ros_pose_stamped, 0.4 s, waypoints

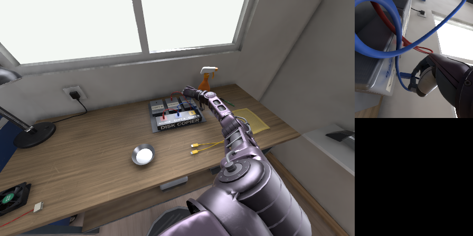R 611 -518 71, 82 -40 -41, 54 78 31, 0, tips 12 28 90, 16 42 92, 5 38 53, -8 36 47, -18 35 43. Base. Head -39 46. Camera 113 -53 524, 54 -43 -72, -62 -78 0
pose: {position: {x: 0.6112, y: -0.5180, z: 0.0707}, orientation: {x: 0.331, y: 0.772, z: -0.029, w: 0.542}}
gripper: {position: 0.0000}
thumb: {thumb_x: 0.0124, thumb_y: 0.0285, thumb_z: 0.0901}
index: {index_x: 0.0161, index_y: 0.0416, index_z: 0.0916}
middle: {middle_x: 0.0054, middle_y: 0.0378, middle_z: 0.0529}
ring: {ring_x: -0.0081, ring_y: 0.0358, ring_z: 0.0469}
little: {little_x: -0.0182, little_y: 0.0347, little_z: 0.0429}
base: {forward: 0.0000, left: 0.0000, turn_left: 0.000}
head: {pan: -0.674, tilt: 0.801}

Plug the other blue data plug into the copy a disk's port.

pose: {position: {x: 0.6104, y: -0.5172, z: 0.0681}, orientation: {x: 0.331, y: 0.773, z: -0.029, w: 0.541}}
thumb: {thumb_x: 0.0154, thumb_y: 0.0390, thumb_z: 0.0851}
index: {index_x: 0.0181, index_y: 0.0312, index_z: 0.0842}
middle: {middle_x: 0.0053, middle_y: 0.0378, middle_z: 0.0524}
ring: {ring_x: -0.0082, ring_y: 0.0354, ring_z: 0.0470}
little: {little_x: -0.0180, little_y: 0.0347, little_z: 0.0429}
base: {forward: -0.0001, left: 0.0000, turn_left: 0.000}
